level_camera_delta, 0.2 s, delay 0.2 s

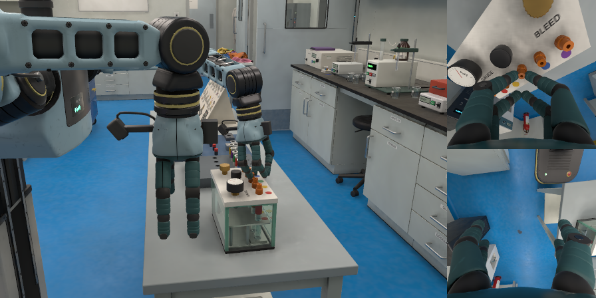R -60 262 532, 0 100 0, -6 0 100, 112, tips 19 -66 131, 19 66 131, -19 66 131, -19 -66 131. L 87 376 944, 18 98 -11, 49 1 87, 7, tips 19 12 130, 19 -12 131, -19 -7 129, -19 8 129. Base. Camera 540, 0 32 95, 100 0 0

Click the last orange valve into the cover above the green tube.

R500500500500500500500 L500498500500500500505t500503500i500497501m500496500r500503501
